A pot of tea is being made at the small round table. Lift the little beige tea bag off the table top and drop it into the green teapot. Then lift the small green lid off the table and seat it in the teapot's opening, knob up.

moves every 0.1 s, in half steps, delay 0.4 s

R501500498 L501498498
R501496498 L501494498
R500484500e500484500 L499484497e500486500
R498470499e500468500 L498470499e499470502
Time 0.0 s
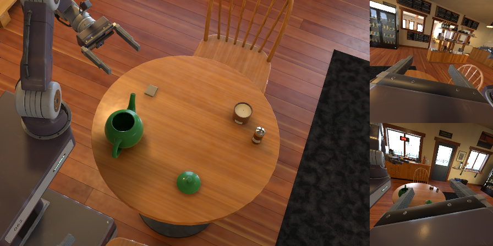C561 R451772315554507584579460453110e393718290 L463779457573507432432503427110e410722468

R499456497e500458500 L500458500e500458500
R499448497e497454503 L500448500e500452494
R501448498e496454505 L499446497e500452494
R501456498e499458502 L499454497e499456497
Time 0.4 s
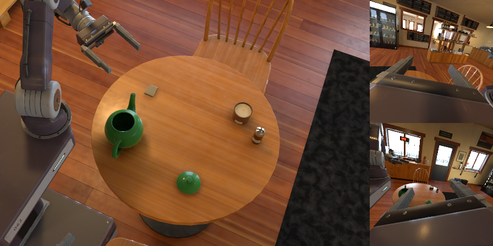C561 R451770315554507584579460453110e393716290 L463777457573507432432503427110e410721467

R500460500e501460498 L501460498e499460502
R500462500e501460498 L501462498e501460503
R501460498e501460498 L500460500e499460502
R499458497e500460500 L500458500e500460500
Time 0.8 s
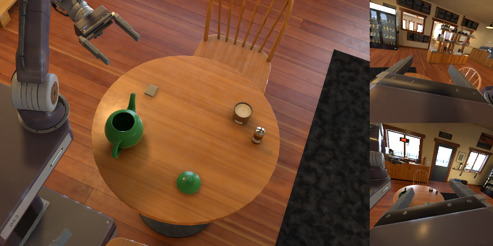C561 R451759315554507584579460453110e392707291 L462766457573507432432503427110e410711466

R499460497e500460500 L501460498e500460500
R500460500e500460500 L499460497e500460500
R500466500e503462497 L499464497e501462504
R501478498e504472493 L500476500e499472508
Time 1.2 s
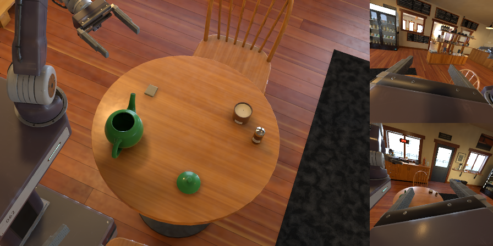C561 R451750315554507584579460453110e393698291 L463758457573507432432503427110e410702467

hold
R501498498 L501498498
hold
hold
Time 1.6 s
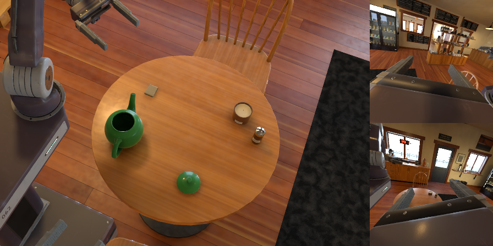C561 R451743315554507584579460453110e393689291 L463750457573507432432503427110e410694467

hold
L505518510501498503500
L513542523504494508496
L522566535506492515500
R500498500 L528582543508488520493
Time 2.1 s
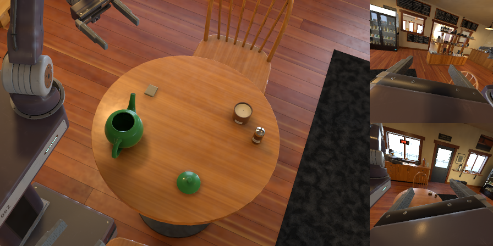C561 R451742315554507584579460453110e393688290 L463750457573507432432503427110e410692468

L530594548509484522500
L530600550511482525496
L528602549512482527500
L526604547513480530496
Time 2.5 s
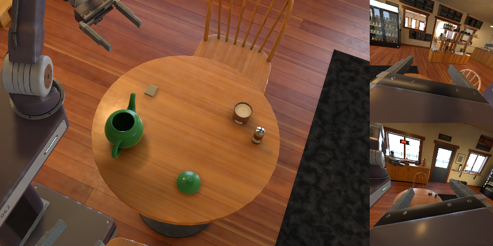C561 R451742314554507584579460453110e393688290 L465758462574513434434501425106e411697471

L523604544514478532500
L521602543514478532497
L518600540515480530500
L517602537514480532496
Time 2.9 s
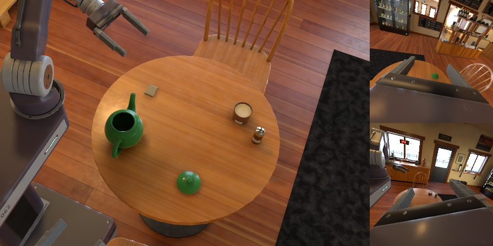C561 R451742315554507584579460453110e393688290 L472779472578530444443495418099e414705477

L515604537514478532500
L513604536515478530497
L510606533513480530500
L509608530513480532497
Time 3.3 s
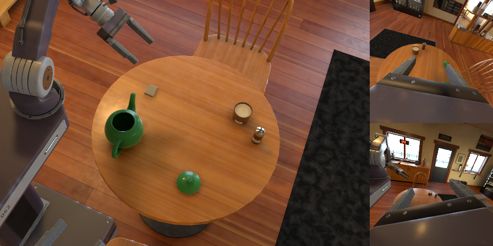C561 R451742315554507584579460453110e393688290 L477801481576551459456492410092e419711479

L508610526513480530500
L507608523514482528500
L504606520513484525500
L502602518511484523500
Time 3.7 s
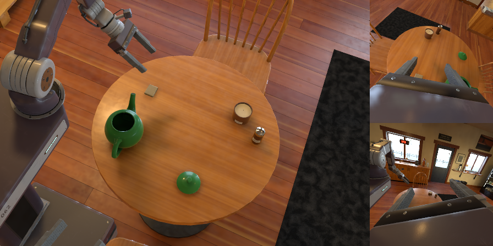C561 R451742315554507584579460453110e393688290 L480824489567570475471493404085e426719481

L499594515511486518500
L499582510508490515500
L498568506
L499554504
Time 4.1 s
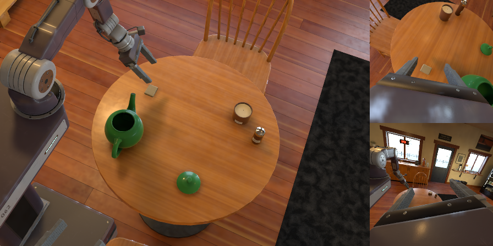C561 R451742315554507584579460453110e393688290 L482848494554583488485496401082e435732480

L499540502
L500528500
L500516500
L499508502
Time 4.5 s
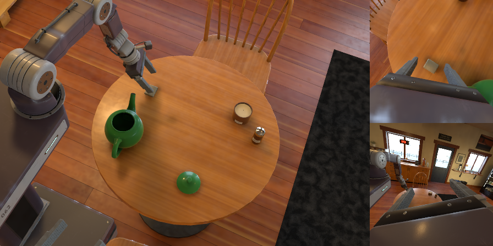C561 R451742315554507584579460453110e393688290 L482866496545589495492499400082e440746479

hold
L500498500
hold
hold
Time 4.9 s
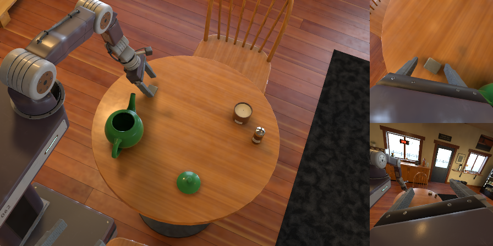C561 R451742315554507584579460453110e393688290 L482873496545589496492500400082e439754478

hold
hold
L499496497
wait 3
L501506490500500500492
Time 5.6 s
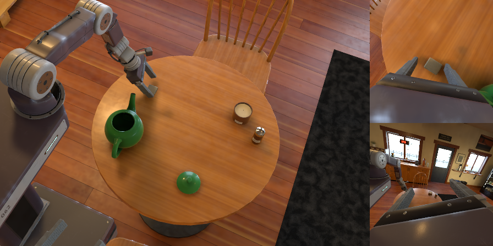C561 R451742315554507584579460453110e393688290 L482874497545589496492500400082e439754478

L505514485500500500491
L504516487
L502514494
hold
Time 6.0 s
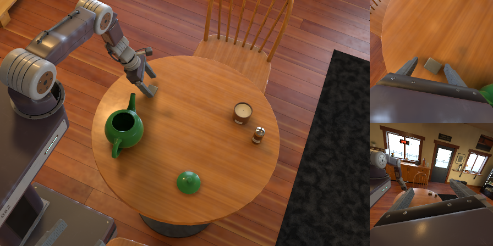C561 R451742315554507584579460453110e393688290 L482874496545589496492500400082e440754478

hold
hold
L499498497502500501469
hold
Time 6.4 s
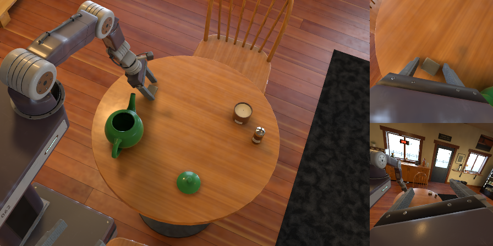C561 R451742315554507584579460453110e393688290 L483877494545589496492500400073e440757477

hold
hold
hold
hold
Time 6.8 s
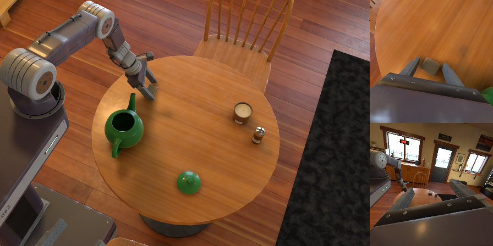C561 R451742315554507584579460453110e393688290 L483877494545589497492500400056e441757476

L499476497
L496448492
L492422487500504500500
L489404477498508499500
L486396468498510499500
L481398456498514499500
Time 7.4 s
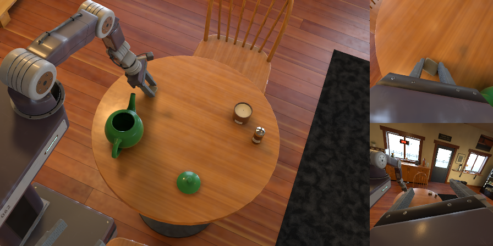C561 R451742315554507584579460453110e393688290 L483876494545589497492501400042e441755477

L474406440498518499500
L467416428498520499500
L461436415498520499500
L456456405498520499500
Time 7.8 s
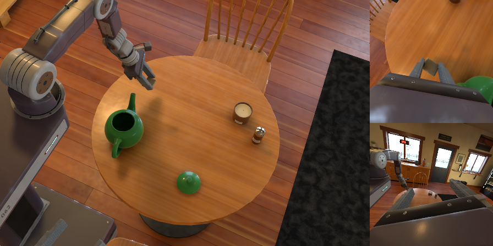C561 R451742315554507584579460453110e393688290 L481857490545589495488501401042e441735478

L453478400498520499500
L455498401497520501500
L459514408497516501500
L464524420498512499500
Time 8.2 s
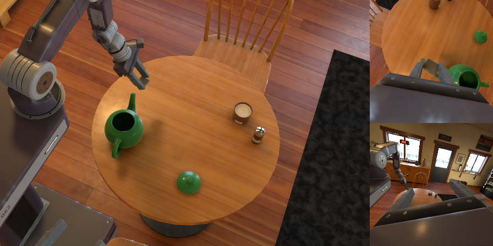C561 R451742315554507584579460453110e393688290 L474839476544589489475501403042e439716474

L469526437498510499500
L475524449
L483522463500504500500
L488518473
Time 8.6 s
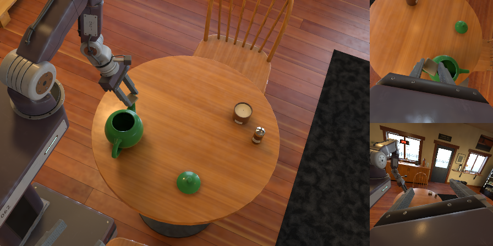C561 R451742314554507584579460453110e393688290 L464839454542589483462500408042e440716474

L492512485
L496506492
hold
L498498499
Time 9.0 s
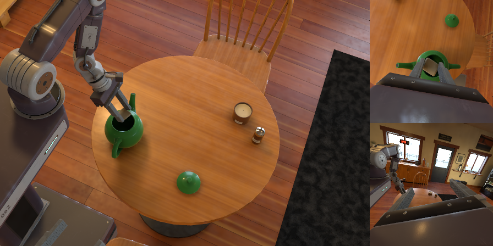C561 R451742315554507584579460453110e393688290 L460843445542589481458500409042e441722475

hold
hold
L503502497
L508508494
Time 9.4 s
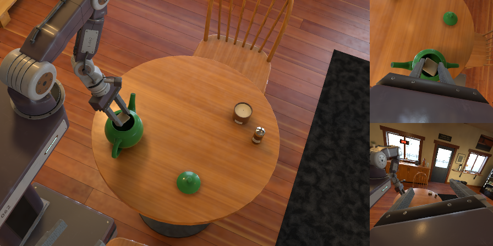C561 R451742315554507584579460453110e393688290 L459845443542589481458500409042e442725475

L508510494499498502500
L505510497499498502522
L501506498500500500500
L499502497
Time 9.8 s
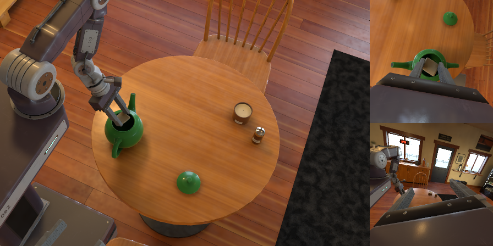C561 R451742315554507584579460453110e393688290 L459845442541589481458500409042e442725475

hold
hold
hold
hold
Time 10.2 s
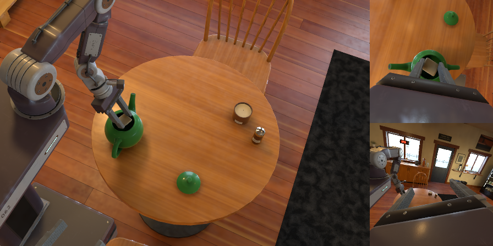C561 R451742315554507584579460453110e393688290 L460848442541589481458499409056e445727474

hold
L515490488
L532482475500500500497
L555486457500502500500
L572494444501504498500
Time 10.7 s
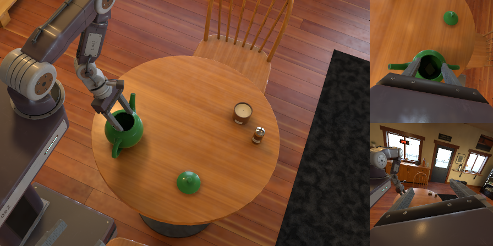C561 R451742315554507584579460453110e393688290 L460848442541589481458500409064e445728474

L581502436501508498500
L581508434498510499497
L581514434498510499500
L581518434501510498500
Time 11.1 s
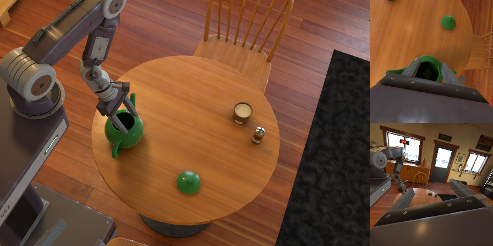C561 R451742315554507584579460453110e393688290 L469845435540589480457500410064e459724461

L579524436501512498500
L578528438499512497497
L575530441499512497500
L569534445500512500500
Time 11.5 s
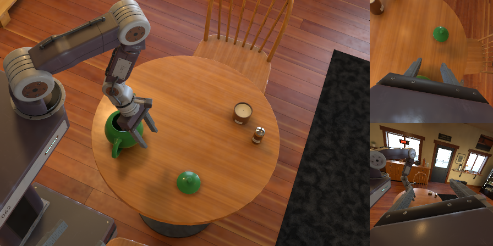C561 R452742314554507584579460453110e393688290 L484847423539589478452499412059e470724444

L560536453500510500500
L551536462501506498500
L541532472501504498500
L533528477
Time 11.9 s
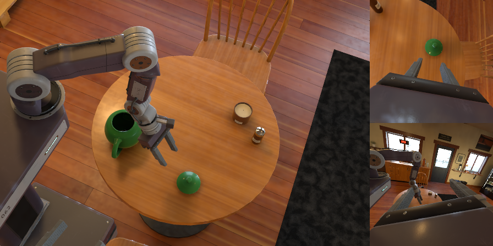C561 R451742314554507584579460453110e393688290 L501853409538589475444500417056e476729426

L523524482500502500500
L515518488
L508510494
L504504499
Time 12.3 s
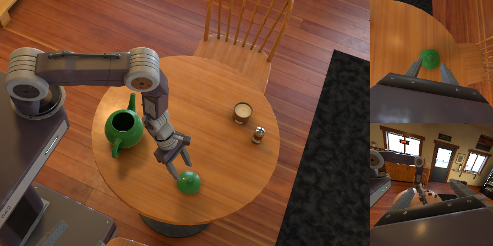C561 R451742314554507584579460453110e393687290 L513861400536589473440500420056e478738418

hold
hold
hold
hold
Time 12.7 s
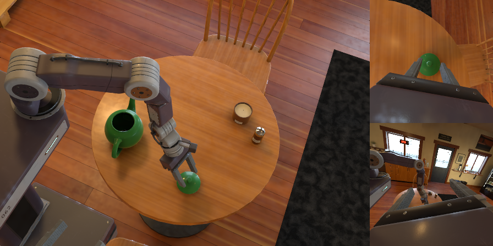C561 R451742314554507584579460453110e393687290 L517866396536589473439500421056e478743415

hold
L497498501
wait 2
L504510499498500499485
L509522499498500499482
L506522500
L502516501
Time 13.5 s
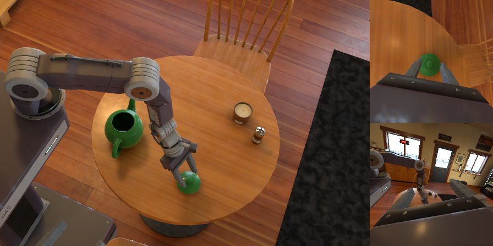C561 R451742314554507584579460453110e393688290 L517866397536589473439500421056e478743415

L500508500
hold
hold
L498498499501500498472
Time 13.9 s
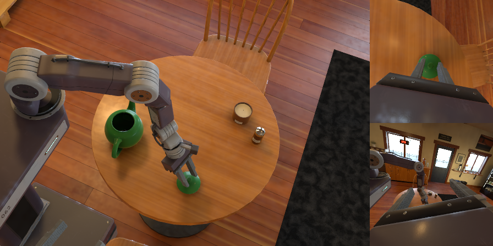C561 R451742314554507584579460453110e393687290 L518870396536589472439499421038e478747416

hold
hold
hold
hold
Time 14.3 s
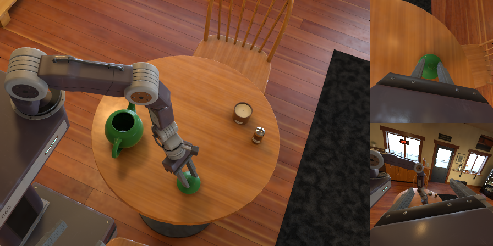C561 R451742314554507584579460453110e393687290 L519871396536589472439499421038e478749416

hold
hold
hold
L491478508
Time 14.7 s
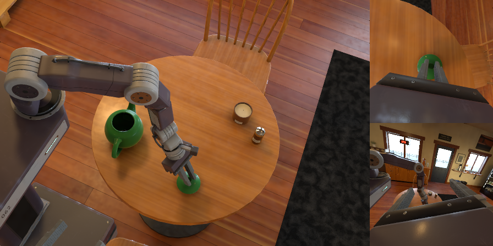C561 R451742314554507584579460453110e393687290 L519871396536589472439500421018e478749415

L483456513
L466438525
L451430534
L439428543
L433430547499500502500
L430436550499498502500
